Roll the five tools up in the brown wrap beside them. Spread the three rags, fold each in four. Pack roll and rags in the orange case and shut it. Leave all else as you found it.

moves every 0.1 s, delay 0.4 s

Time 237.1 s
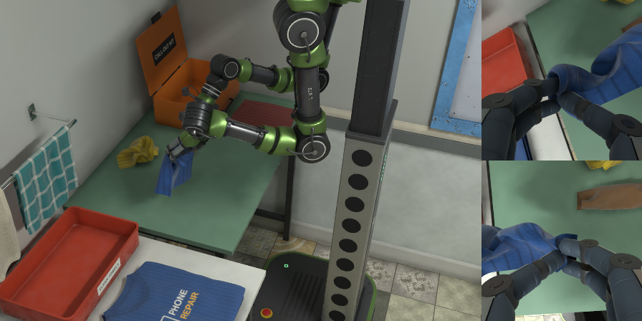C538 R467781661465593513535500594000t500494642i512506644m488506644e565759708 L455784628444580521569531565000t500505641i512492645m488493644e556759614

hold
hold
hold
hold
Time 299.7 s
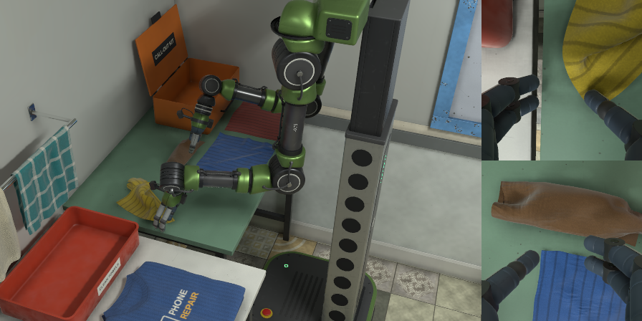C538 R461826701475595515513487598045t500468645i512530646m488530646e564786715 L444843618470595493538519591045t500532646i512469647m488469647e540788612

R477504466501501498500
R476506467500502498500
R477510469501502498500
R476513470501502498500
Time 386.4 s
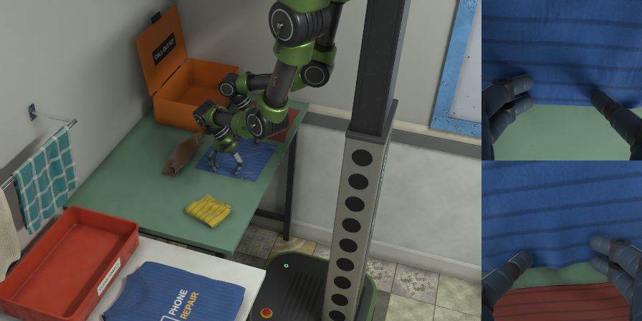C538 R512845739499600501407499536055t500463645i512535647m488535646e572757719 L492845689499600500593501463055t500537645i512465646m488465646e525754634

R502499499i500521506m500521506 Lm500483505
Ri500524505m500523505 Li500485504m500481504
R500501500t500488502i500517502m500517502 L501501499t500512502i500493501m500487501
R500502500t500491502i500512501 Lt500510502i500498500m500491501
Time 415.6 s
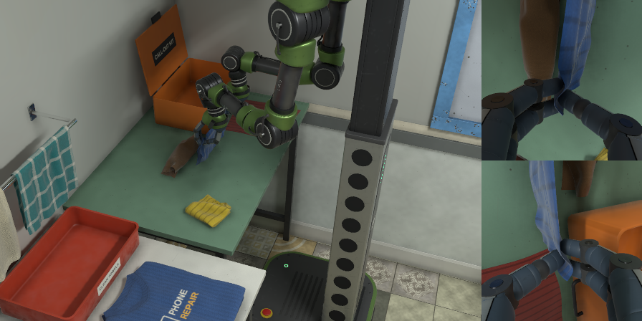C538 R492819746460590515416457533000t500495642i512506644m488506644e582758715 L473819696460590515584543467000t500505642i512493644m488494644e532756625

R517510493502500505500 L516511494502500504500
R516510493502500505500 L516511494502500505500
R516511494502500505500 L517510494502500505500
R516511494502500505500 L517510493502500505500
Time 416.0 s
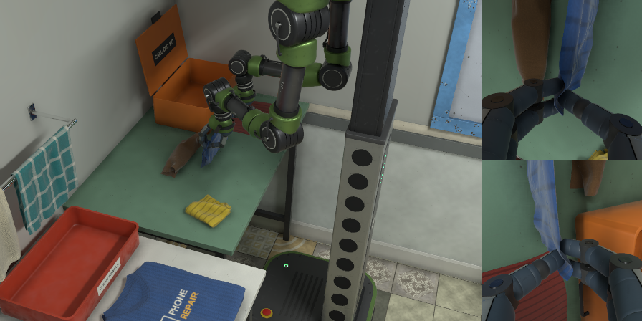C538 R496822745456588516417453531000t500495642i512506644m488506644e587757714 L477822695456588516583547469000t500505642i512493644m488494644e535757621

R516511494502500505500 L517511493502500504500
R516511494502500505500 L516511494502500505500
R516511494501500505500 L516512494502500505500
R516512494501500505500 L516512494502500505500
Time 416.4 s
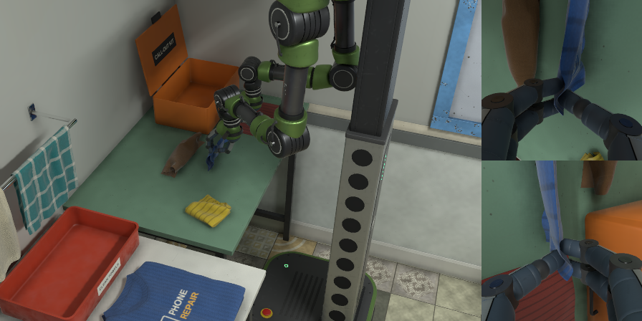C538 R502827743450585519421447530000t500495642i512506644m488506644e597756710 L483826693450585518579553470000t500505642i512493644m488494644e541758614

R516512494502500505500 L516512494502500505500
R516512494502500505500 L515512494502500505500
R516511494502500505500 L515512494502500505500
R516512494502500504500 L515512494502500504500
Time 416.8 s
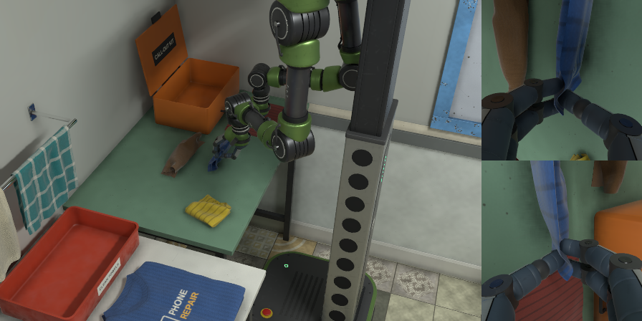C538 R507830741446582520424442529000t500495642i512506644m488506644e603755709 L488830691446582520577558471000t500505642i512493644m488494644e543758610

R515512494502500504500 L516512494502501504500
R515512495501500504500 L516512494502501504500
R516511495501500504500 L516511494501500504500
R516510494501500503500 L516511494501500503500
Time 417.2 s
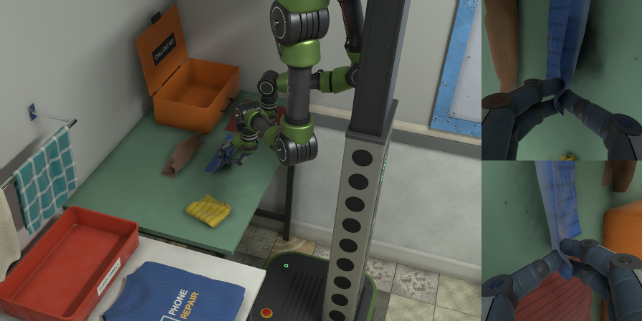C538 R512834739441578522427437528000t500495642i512506644m488506644e609753707 L493834689441578522573563473000t500505642i512493644m488494644e545757605

R517508494501500503500 L517509494501500502500
R517507494 L516508494
R514505495 L514506494
R511504495 L511504495
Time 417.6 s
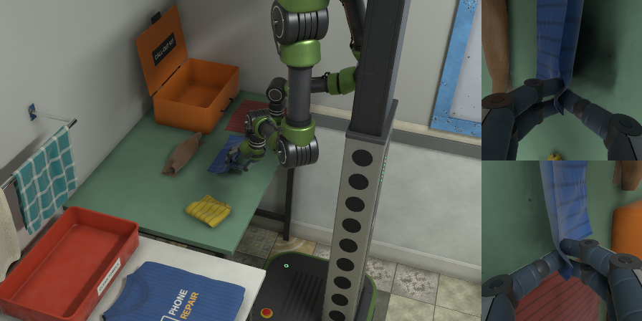C538 R517839737437574523430433526000t500495642i512506644m488506644e614750705 L498838687437574523570567474000t500505642i512493644m488494644e545757601

R506502497 L507502497
hold
hold
hold
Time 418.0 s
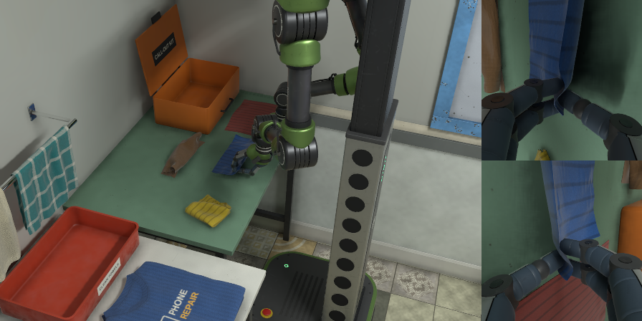C538 R523841735436573524432432526000t500495642i512506644m488506644e619748704 L504841685436573524569568474000t500505642i512493644m488494644e545757598

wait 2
R501497499499500495500t500514492i500489495m500489495 L501497500498500496500t500485491i500512494m500512494
R502495499497500492500t500502498i500499499m500499499 L501495500497500492500t500498498i500501499m500501499
R501495500497500492500t500488503i500511502m500511502 L501495500t500513503i500490502m500489502
R500497500t500483504i500515503m500515503 L500497500499500496500t500518503i500486502m500484502
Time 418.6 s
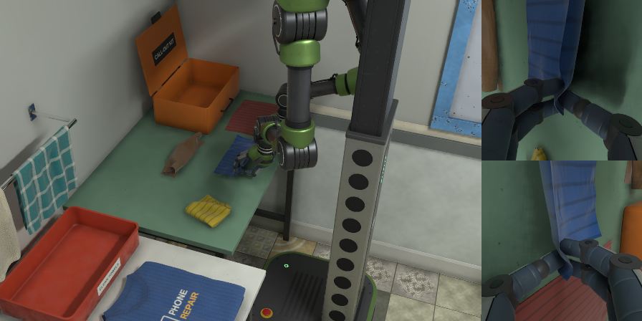C538 R524841734436573524432432526000t500495642i512506644m488506644e620748704 L505841685437573524569568474000t500505642i512493644m488494644e545756597

Rt500483504i500515503m500515503 Lt500518503i500486502m500484502
Rt500491501i500508501m500508501 Lt500509502i500492501m500491501
Rt500497500 Lm500497500
hold
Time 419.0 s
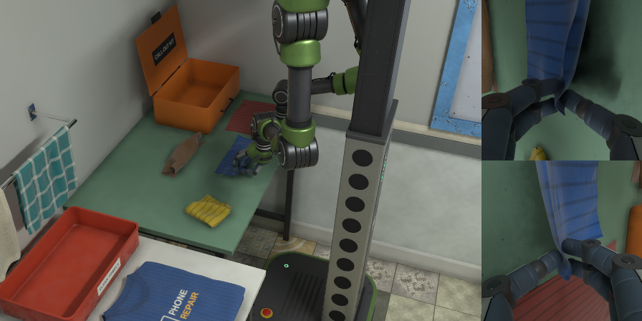C538 R524840734442578521427438528005t500489643i512511645m488511645e619749704 L505840685442578522573562472005t500511643i512488645m488489645e545757598

Lt500499500
R502500500500500499500 L502499499499500499500t500500499
R504499499499500497500 L504499498498500497500
R507497497498500494500t500498500i500502500m500502500 L507498497498500494500t500502500i500498500m500498500
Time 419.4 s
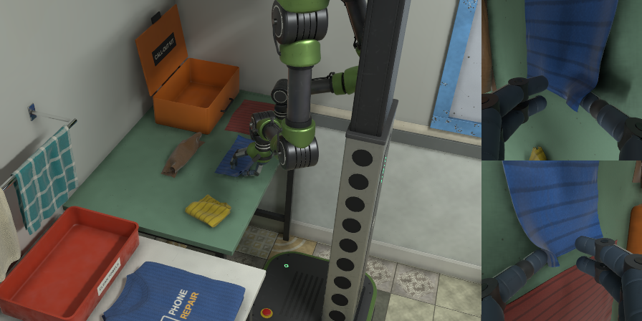C538 R524840734442579521426438528028t500477645i512522647m488522647e618749704 L505840685442579522574562472029t500524646i512478646m488478646e545757599

R509495496497500491500 L509496497497500491500
R508493497496500489500t500497500i500503500m500503500 L508493497496500489500t500503500i500497500m500497500
R505490498496500490500 L505489499496500490500t500502500
R500486500497500491500t500497500i500503500m500503500 L501486499497500491500t500503500i500497500m500497500
R496483501497500492500 L497483501497500492500
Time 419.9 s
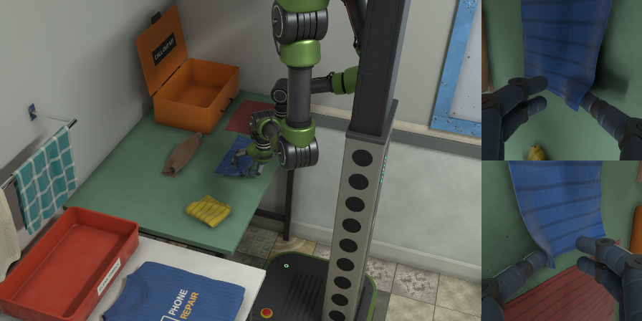C538 R526840734446582520424442529030t500476645i512523647m488523647e618749704 L507840684446582520576558471030t500524645i512477646m488477646e545757599

R495483502498500493500t500498500i500503500m500502500 L495483501498500493500t500502500i500498500m500498500
R496486501498500495500 L495486502498500495500
R497490501499500497500t500499500i500501500m500501500 L497490501t500501500i500499500m500499500
hold
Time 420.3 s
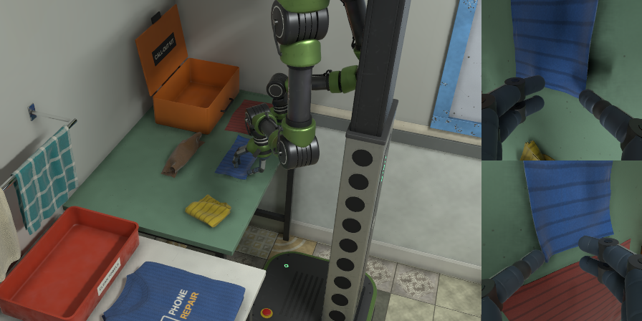C538 R528836733456588516417453531036t500473645i512526647m488526647e615750705 L509836683456588517583547469036t500527645i512474647m488474646e546757601

hold
hold
hold
R499499498499504499500t500499500i500501500m500501500 L497499495501496498500t500501500i500499500m500499500
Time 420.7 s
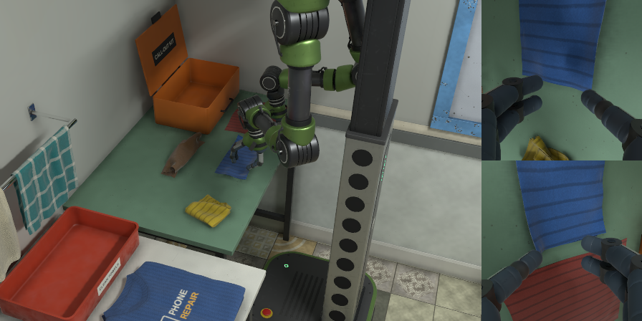C538 R526832734461591514415459532039t500471645i512528647m488527647e612751706 L507832684462591515585541468039t500529645i512473647m488473646e545757603

R498499495497507499500t500498500i500502500m500502500 L493498490502492497500t500502500i500498500m500498500
R495499492495513498500 L488496482503487495500
R493499490493517498500t500498500i500502500m500502500 L485495477504483494500t500502500i500498500m500498500
R492498489493519498500 L482494474504481494500t500501500
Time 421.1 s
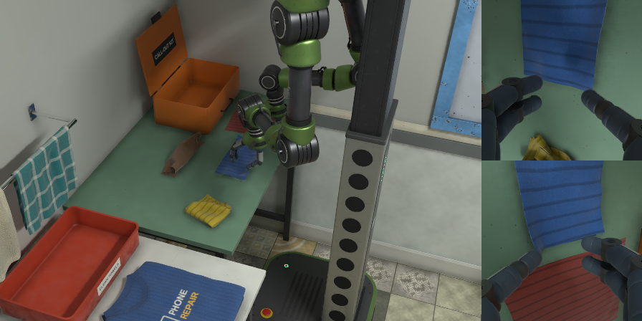C538 R526831734462591514415459532040t500471645i512528647m488528647e612752706 L507831684462591514585541468039t500529645i512472647m488472646e545757603

R492498488492519498500t500498500i500502500m500502500 L481494474505480494500t500502500i500498500m500498500
R493498488492520498500m500502500 L481494474505480493500t500501500
R492498489492520498500t500498500i500502500m500503500 L481494474505480493500t500502500i500498500m500498500
R492498489492520498500t500498500i500502500 L481494473504480493500
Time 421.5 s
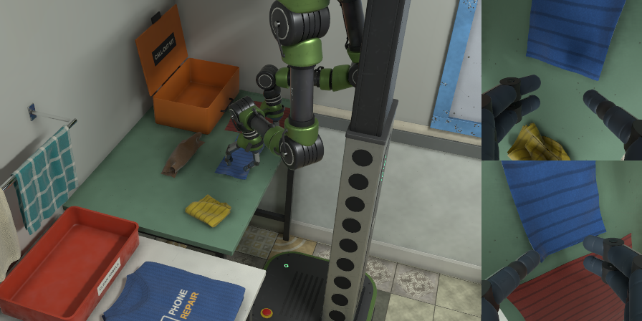C538 R524831731466593514421463548044t500469645i512530647m488530647e610752707 L503830678465593512592536484044t500531645i512470647m488470647e548757601

R492498489492520498500t500497500i500503500m500503500 L481494473504480494500t500502500i500498500m500498500
R492498489492520498500t500498500i500502500m500502500 L482494474504480494500
R492498489492520498500t500498500i500503500m500502500 L483494474504480494500
R493498488492520498500i500502500 L484495473504479495500t500501500i500499500m500499500
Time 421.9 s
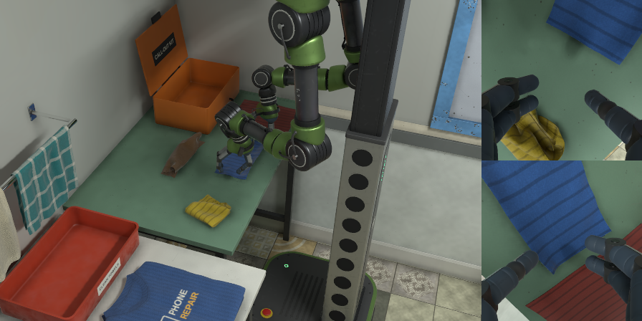C538 R521831727473595513436472572049t500467645i512532647m488532647e606754708 L495828667472596510596527512047t500533645i512468647m488468646e554756600

R494499488493520497500t500498500i500502500m500502500 L485496472503479495500t500501500i500499500m500499500
R494500489493520497500 L486496472503479495500t500501500
R495501489494520497500t500498500i500502500m500502500 L487496472502479495500t500501500i500498500m500498500
R495502489495520498500 L487497473502479496500t500501500m500499500
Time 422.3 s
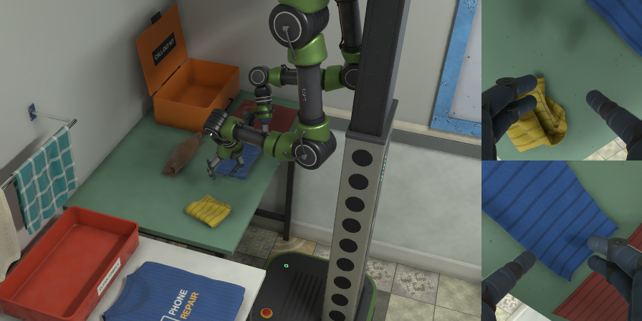C538 R518830723478597510456481588053t500464645i512535647m488534647e604754709 L489826658477597508591518537050t500534645i512467647m488467646e558756602

R496503489496520498500t500498500i500502500m500502500 L487497472502479496500t500502500m500498500
R497503489496521497500 L487497472503479496500m500499500
R497503489495521497500t500498500i500502500m500502500 L487496473502480496500t500501500
R497503489495521497500 L490497477502483496500
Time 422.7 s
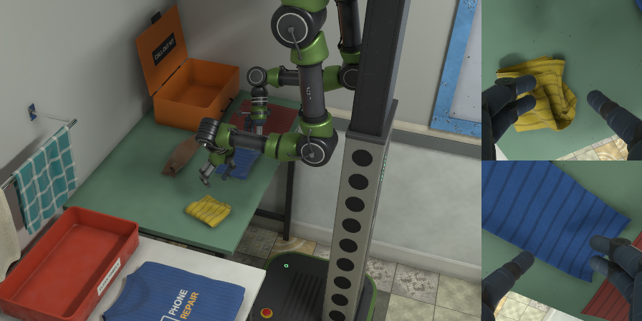C538 R516830719484598507479489597057t500463645i512536647m488536647e603755710 L484825648482598506579511560052t500535645i512466647m488466646e560756606

R497504489496521497500t500498500i500502500m500502500 L492498482501487497500
R497504490496521497500 L496499490501492498500
R497503490496520497500m500502500 L498499496500496500500
R498502491496517498500t500499500i500501500 L500499499
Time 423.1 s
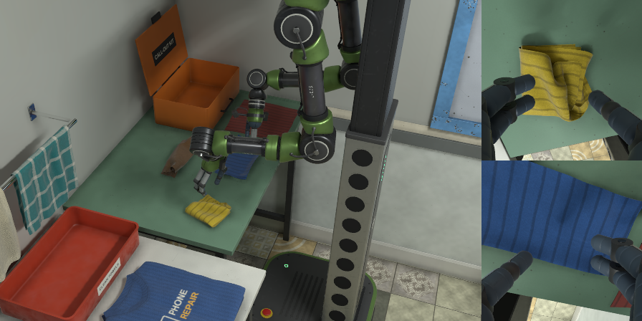C538 R515831715489599506501494600060t500461645i512538647m488538647e603755711 L479824640485599506565505576054t500536645i512465647m488465646e561756609

R499502493497513499500
hold
R500501498500503500500
R500500499500501500500
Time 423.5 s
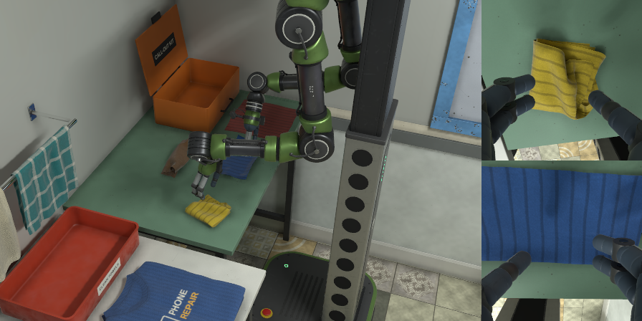C538 R514833711494600503528499596063t500459645i512539647m488540646e604755712 L478823636487599505557503582054t500536645i512465647m488465646e560756611

hold
hold
R501502500
R502505500500500499500
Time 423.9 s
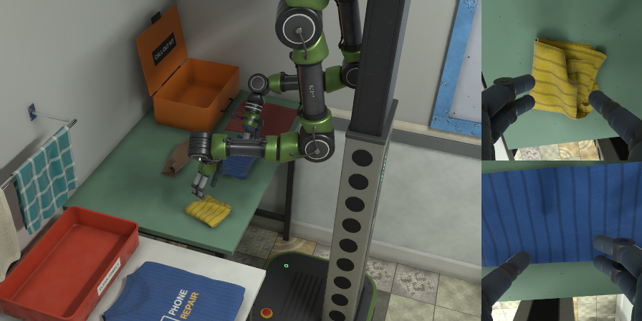C538 R513833710495600502534500594064t500459645i512540646m488540646e604754712 L478823636486599505557504582054t500536645i512465647m488465646e560756611

R504509500500500498500
R505512499500500498500
R505513499500500498500
R505514498500500497500
R505513499
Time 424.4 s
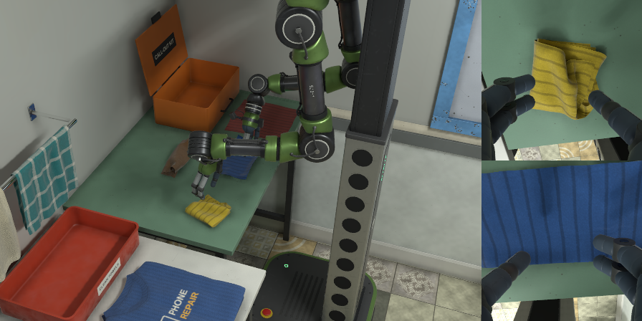C538 R514834710495600502535500594064t500459645i512540646m488540646e604755712 L478823636486599505557504582054t500536645i512465647m488465646e560756611

R504512499499500498500
R503510499
R502508499
R502507499
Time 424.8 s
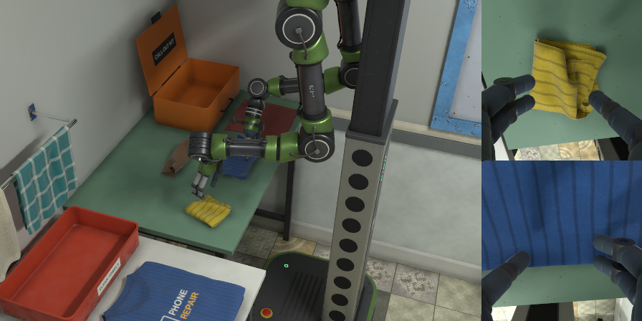C538 R515839710498600502535499594064t500459645i512540646m488540646e603755712 L478823636486599505557504582054t500536645i512465647m488465646e560756611

R501506500
R500505500
R500504500
hold
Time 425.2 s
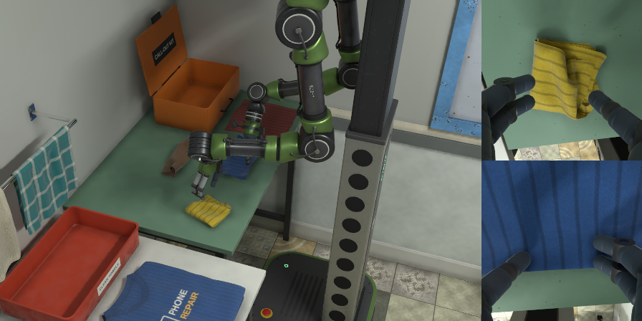C538 R516843709500600501535499594064t500459645i512540646m488540646e601755713 L478823636486599505557504582054t500536645i512465647m488465646e560756611

hold
R501501500500500500500t500504500i500496500m500496500
Rt500508499i500494500m500494500
Rt500517498i500487499m500487499
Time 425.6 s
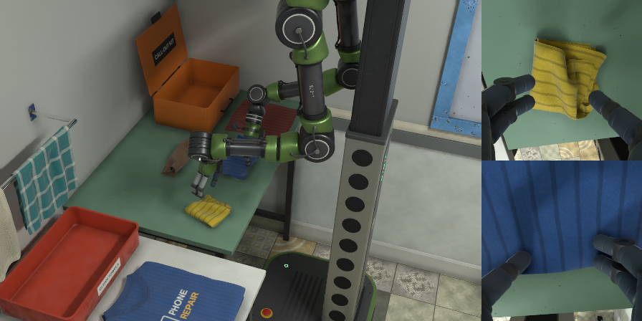C538 R516845709500600501534499594064t500459645i512540646m488540646e601755713 L478823636486599505557504582054t500536645i512465647m488465646e560756611

Rt500523495i500481497m500482497
Rt500520495i500482497m500482497
Rt500512497i500487498m500487498
Rt500503501i500494500m500494500
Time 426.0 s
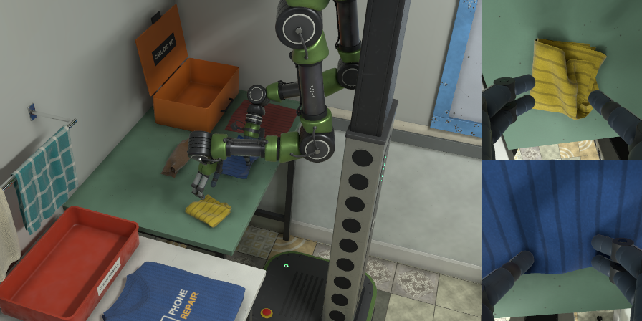C538 R516845709500600501535499594055t500464645i512537646m488537646e601755713 L478823636486599505557504582054t500536645i512465647m488465646e560756611

Rt500498502i500498501m500498501
Rt500497502i500500501m500501501
Rt500493503i500504502m500504502
Rt500489503i500508502m500508502
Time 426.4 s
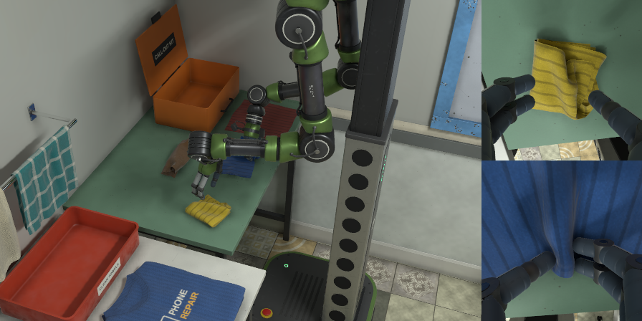C538 R516845709500600501534499594015t500486640i512518644m488518644e601755713 L478823636486599505557504582054t500536645i512465647m488465646e560756611

Rt500489503i500509502m500509502
Rt500492501i500509501m500508501
Rt500494501i500507501m500507501
Rt500495501i500506501
Rm500504501
